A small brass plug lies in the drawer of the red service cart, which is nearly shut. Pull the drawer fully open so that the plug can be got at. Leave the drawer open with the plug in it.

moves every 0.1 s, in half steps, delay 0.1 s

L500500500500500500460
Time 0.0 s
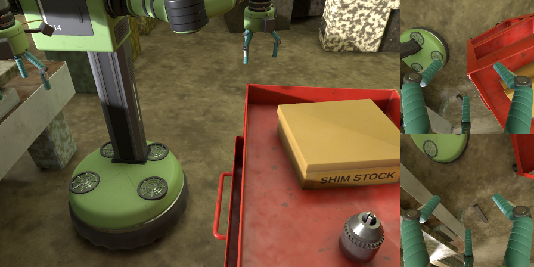C538 R394589409500600500599500488102e331548435 L536607483500600500599500488102e488555432

L495498485500504498460
L485496459503512492460
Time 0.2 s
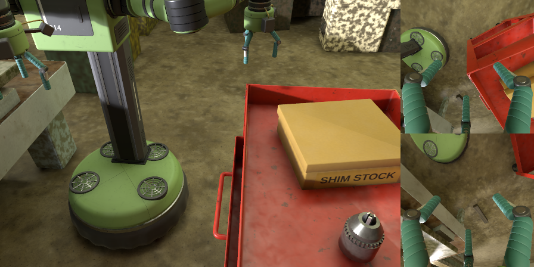C538 R394589409500600500599500488102e330548435 L536607483500600500599500488087e488555432

L473496424506520489461
L461498398507526485500
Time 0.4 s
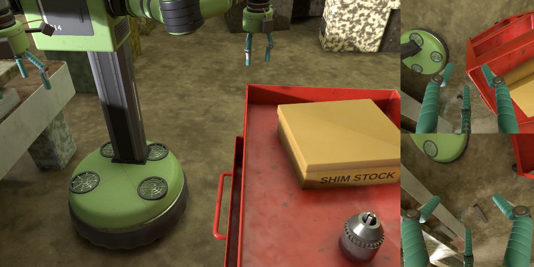C538 R394589409500600500599500488102e331548435 L534606478503600501598497483048e482555428

L454502380507528483500
L451504375507530483500
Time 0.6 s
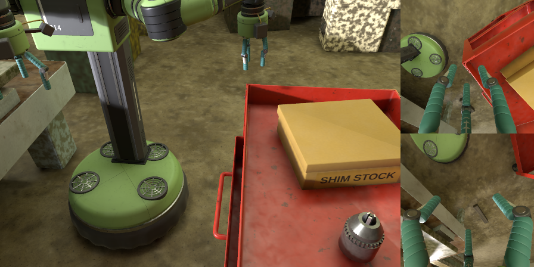C538 R394589409500600500599500488102e331548435 L530606467509600503596492474048e470557424

L451508375507528485500
L451512375507528485500
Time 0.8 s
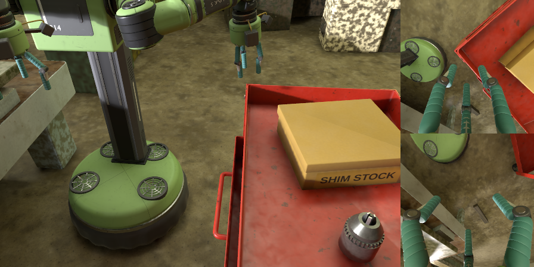C538 R394589409500600500599500488102e331548435 L526607456514599504593488466048e457560421

L451514375507528485500
L450516373507530483500
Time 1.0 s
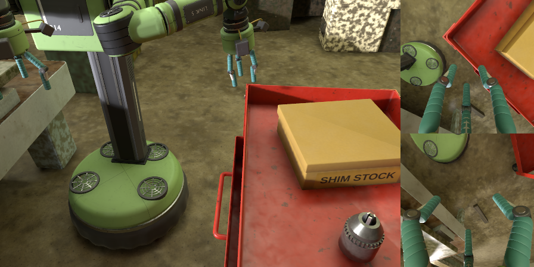C538 R394589409500600500599500488102e331548435 L522608446519598505589485458048e445564420

L450518373507530485500
L451522375507528485500e405548520
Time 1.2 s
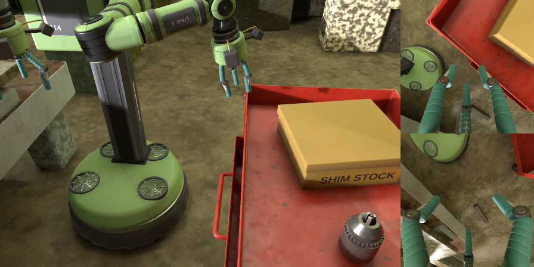C538 R394589409500600500599500488102e331548435 L517610435525597506584481449048e435567421

L453524376505528485500e422564525
L453528376505528483500e434562527
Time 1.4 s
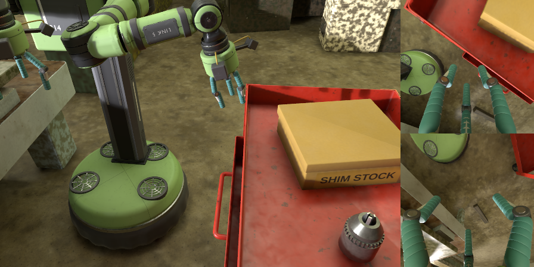C538 R393589409500600500599500488102e331548435 L513612424530595506579479442048e428572423

L453530376505530483500
L453534376507530483500
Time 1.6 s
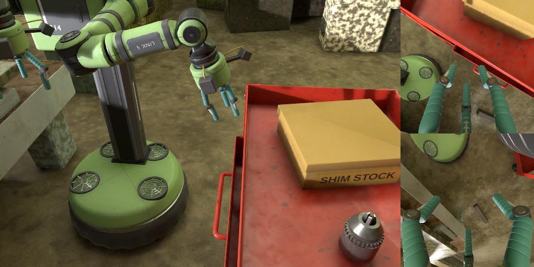C538 R394589409500600500599500488102e331548435 L509614413535593505572476435048e422577426

L455538376507530485500
L459542377507528485500
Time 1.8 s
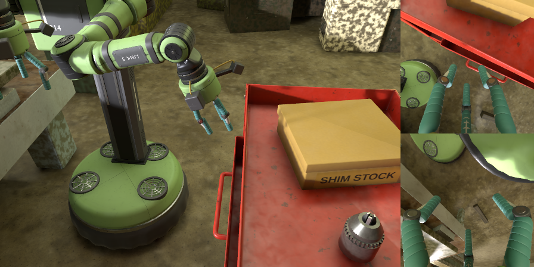C538 R393589409500600500599500488102e331548435 L504617402540591503565474428048e419580427

L463548380505528485500
L466554382505528483500
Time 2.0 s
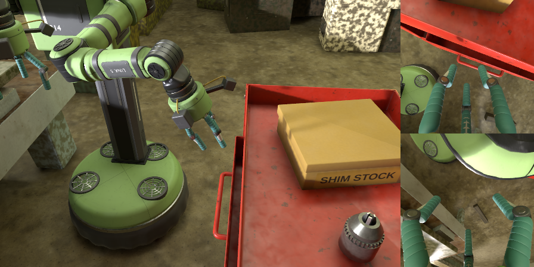C538 R394589409500600500599500488102e331548435 L501621391545589502557473423048e418583428

L473566388505530483500
L484578394507530483500
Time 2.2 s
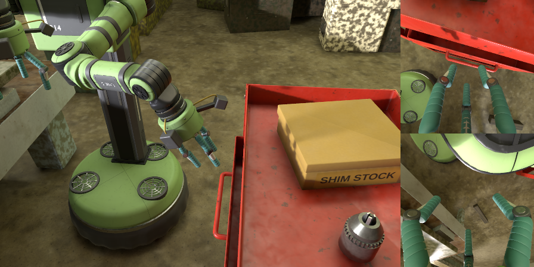C538 R393589409500600500599500488102e331548435 L498627381549587500549472417048e419586429

L499582414507528485500
L512578443504526487500
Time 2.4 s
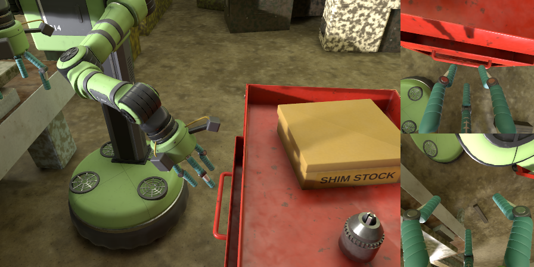C538 R393589409500600500599500488102e331548435 L497634373554584497540472413048e423589429

L515558470502520490500
L512530490
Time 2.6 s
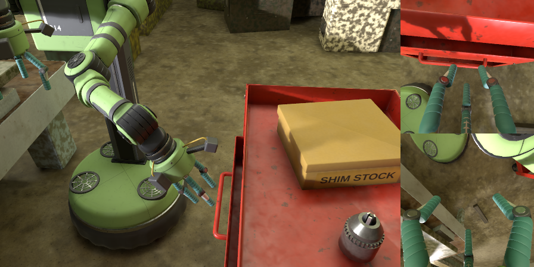C538 R394589409500600500599500488102e331548435 L498640369556583495533472410048e425592429

hold
hold
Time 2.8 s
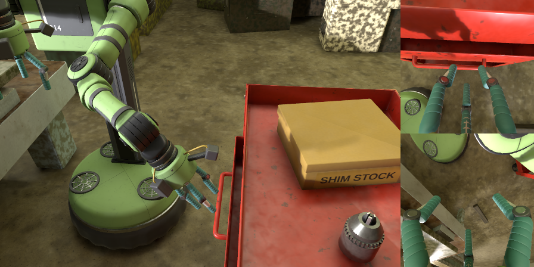C538 R394589409500600500599500488102e331548435 L498641369557582493531471409048e425593429

hold
L504504501
L513526504
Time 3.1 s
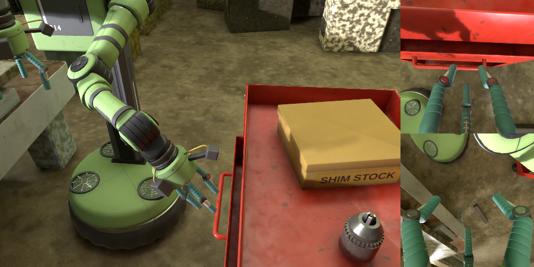C538 R394589409500600500599500488102e331548435 L499641369557582493531471409048e425593429

L523552508
L527568507
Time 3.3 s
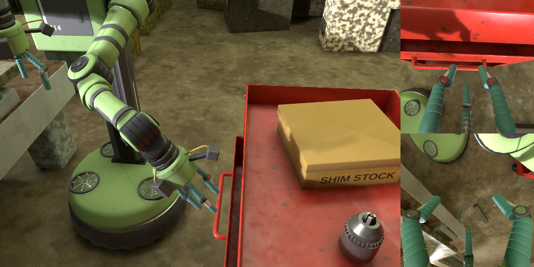C538 R393589409500600500599500488102e331548435 L500643369557582493531471409048e427595430

L526568503
L516556499
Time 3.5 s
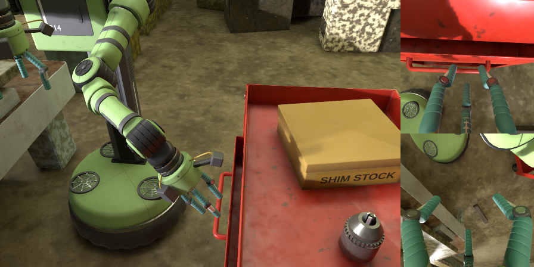C538 R394589409500600500599500488102e331548435 L502650370557582493531471409048e430597430

L510542500500500500492
L506526499
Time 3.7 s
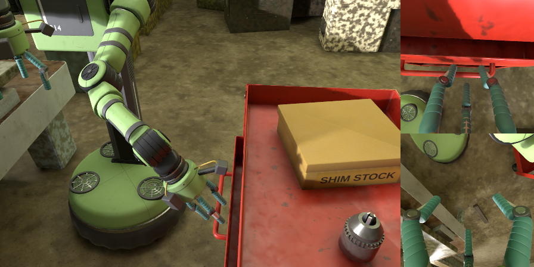C538 R394589409500600500599500488102e331548435 L504655370557582493531471409048e432599430

L508512499500500500460
L506502499500500500460
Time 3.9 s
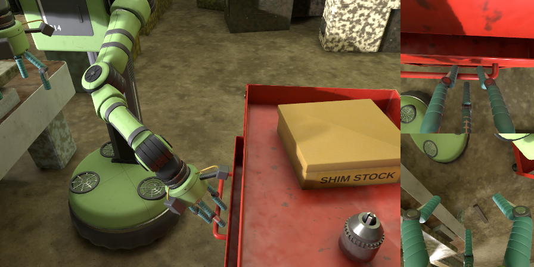C538 R394589409500600500599500488102e331548435 L504657370557582494531471409037e433599430

L503500496
L499502496
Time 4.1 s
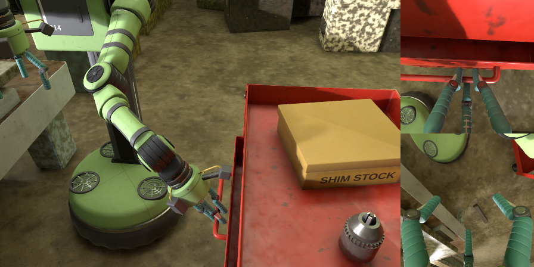C538 R394589409500600500599500488102e331548435 L505656370557582494531472409019e433599430

hold
hold
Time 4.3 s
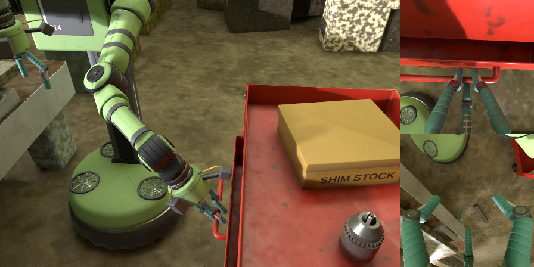C538 R393589409500600500599500488102e331548435 L505656370557582494531472409019e434599430

hold
Le503508505
Le510522510
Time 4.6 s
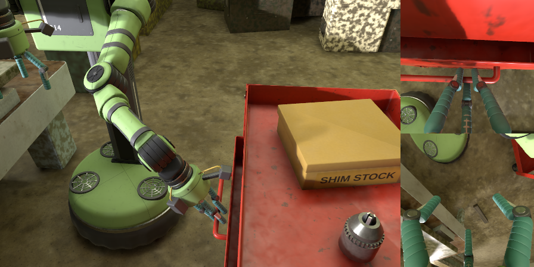C538 R393589409500600500599500488102e331548435 L505656370557582494531472409019e434600430

Le517532517
Le523538520
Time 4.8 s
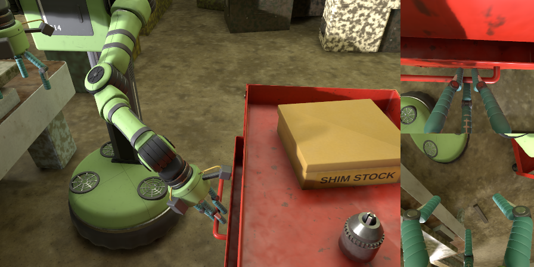C538 R394589409500600500599500488102e331548435 L505656370557582494531472409019e435602432

Le527538521
Le531536520
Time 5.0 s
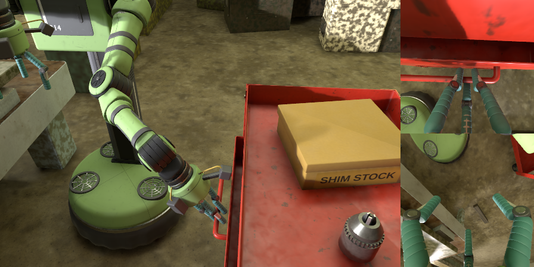C538 R394589409500600500599500488102e331548435 L505656370557582494531472409019e437605433

Le535534520
Le537532521
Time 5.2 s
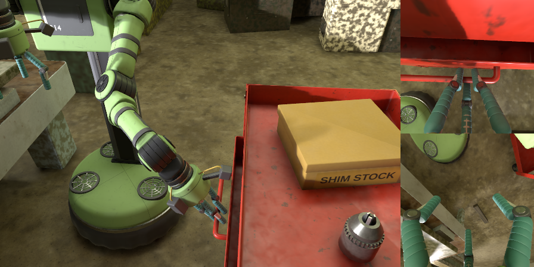C538 R394589409500600500599500488102e331548435 L505656370557582494531472409019e440608435

Le541530520
Le541526520
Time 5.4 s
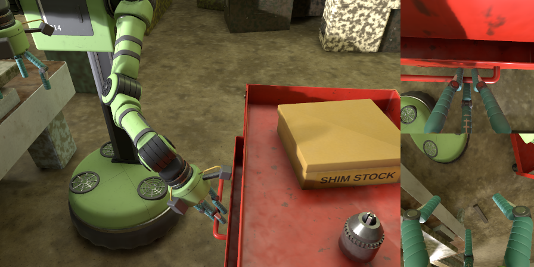C538 R394589409500600500599500488102e331548435 L505656370557582494531472409019e443611437

L491502496e531522518
L472502499e505518515
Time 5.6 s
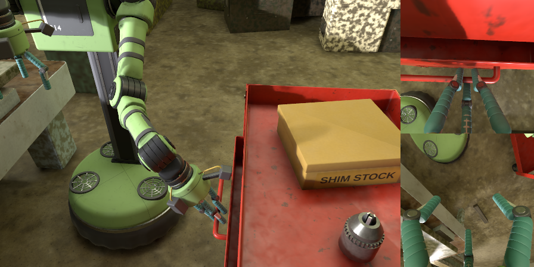C538 R394589409500600500599500488102e331548435 L505656370557582494531472409019e447613438

L443502502e474516518
L406502505e444518520
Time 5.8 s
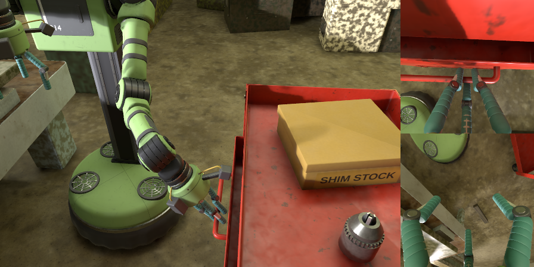C538 R394589409500600500599500488102e331548435 L504656370557582494531472409019e446615439

L381502507e429516524
L370502509e422514525
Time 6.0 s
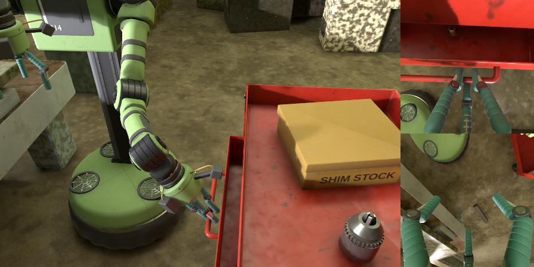C538 R394589409500600500599500488102e331548435 L496656371557582494531472409019e440616442

L368502509e426508525
L368502509e435506525
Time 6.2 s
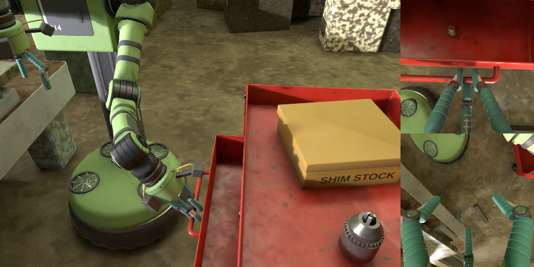C538 R394589409500600500599500488102e331548435 L486656372557582494531471409019e434617444

L368502509e439502524
L368502509e451502522
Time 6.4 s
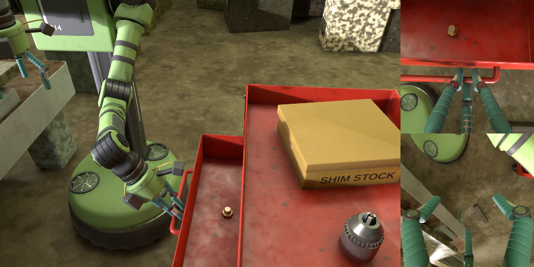C538 R394589409500600500599500488102e331548435 L475656374557582494531471409019e429618446

L375502508e462500518
L385502508e477502512
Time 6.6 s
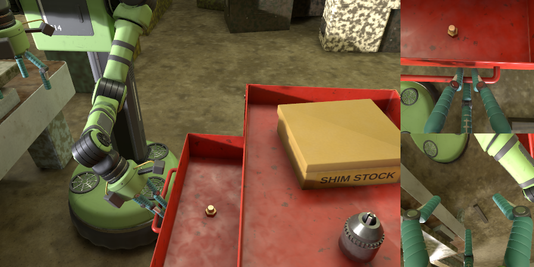C538 R394589409500600500599500488102e331548435 L464656375558582494531471409019e425618448

L404502505e488500508
L424502503e491498503
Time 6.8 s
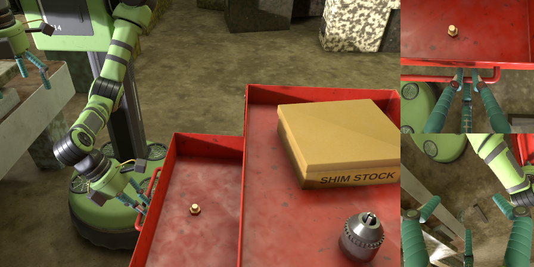C538 R394589409500600500599500488102e331548435 L455656376558582494531471409019e424618449

L443502502e491496503
L455502500e492496501
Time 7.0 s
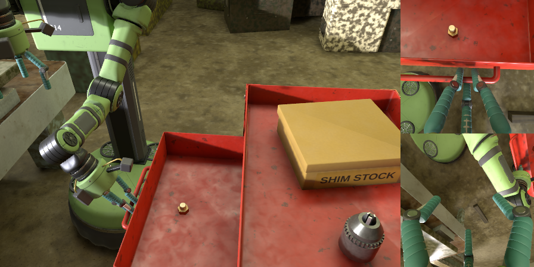C538 R394589409500600500599500488102e331548435 L449656377558582494531471409019e423618449

L464502500e494498501
hold
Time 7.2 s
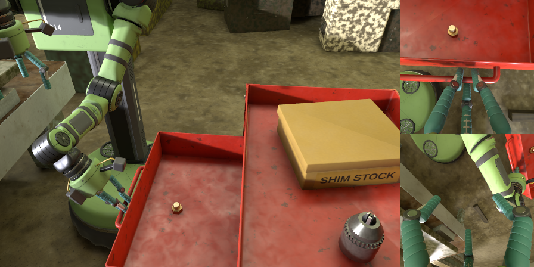C538 R394589409500600500599500488102e331548435 L446656377558581494531471409019e423618449

L482502497
hold
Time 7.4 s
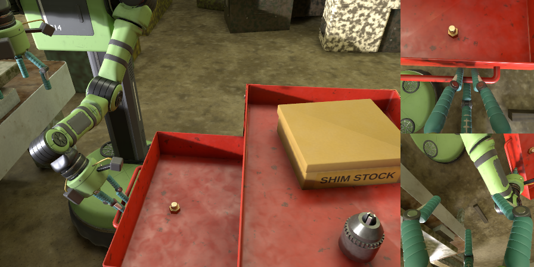C538 R394589409500600500599500488102e331548435 L446656377558581494531471409019e423618449

hold
hold
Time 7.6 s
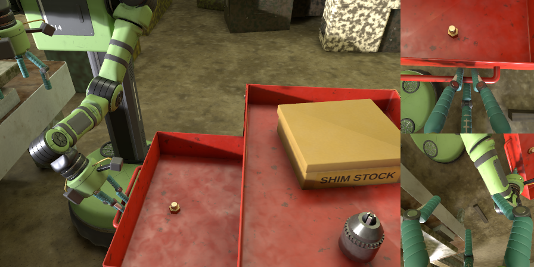C538 R394589409500600500599500488102e331548435 L446656377558581494531471409019e423618449

L487504496499502504529
L491504496
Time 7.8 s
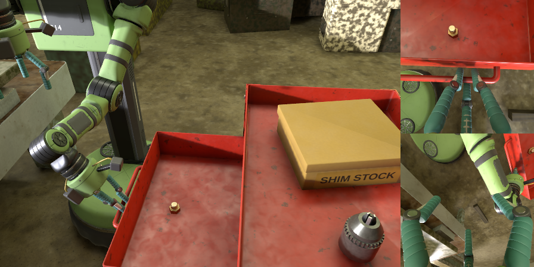C538 R394589409500600500599500488102e331548435 L446656377558581494531471409019e423618449

L490502498500500502500
L494490501
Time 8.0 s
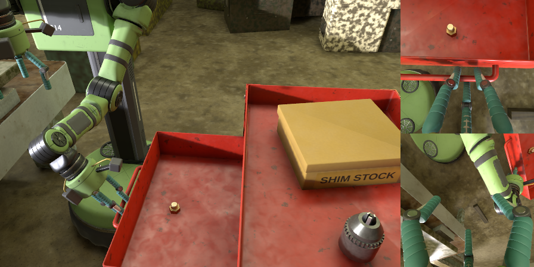C538 R393589409500600500599500488102e331548435 L444657377557582493530472409049e423618449

L487472502e501496496
L478454500500500500528e502492488
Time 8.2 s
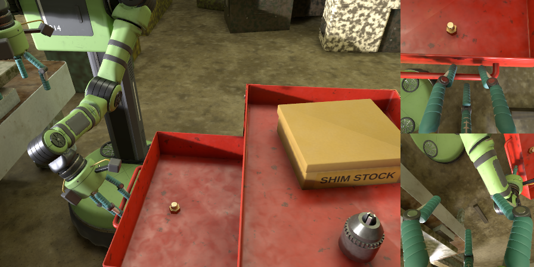C538 R394589409500600500599500488102e331548435 L444656377557582493531471409048e423618449

L472438485e501476474
L471434470e495460460
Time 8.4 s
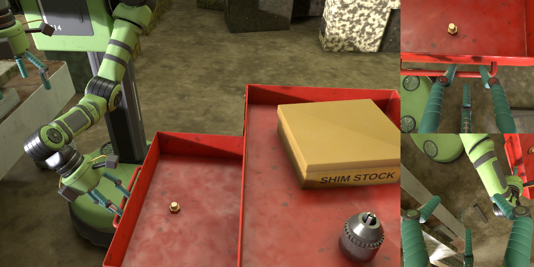C538 R394589409500600500599500488102e331548435 L442652377557582493530471409069e423617447

L481450472e502464464
L491474484e512480478
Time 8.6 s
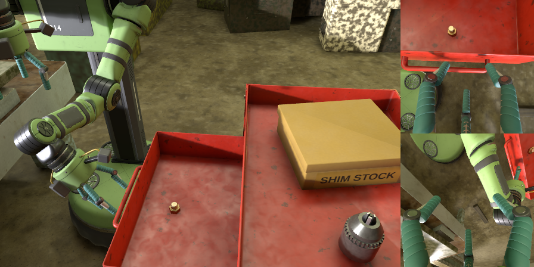C538 R394589409500600500599500488102e331548435 L439646374557582493530471409076e422613444

L499492494500500500526e521496487
L493480481e508478479
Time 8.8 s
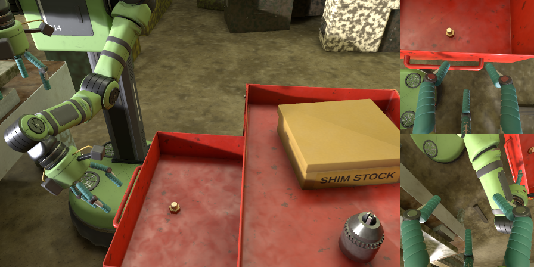C538 R394589409500600500599500488102e331548435 L439644373557582493530471409079e424612442

L484460463
L479446449
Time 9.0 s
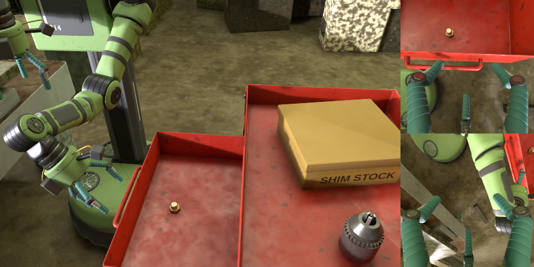C538 R394589409500600500599500488102e331548435 L438642371557582493530471409102e424609440

L479450447
L486466463
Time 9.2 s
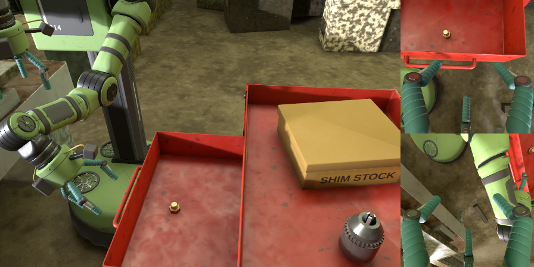C538 R393589409500600500599500488102e331548435 L436638367557582494531471409102e423602435

L493482481e505470481
Le507494493
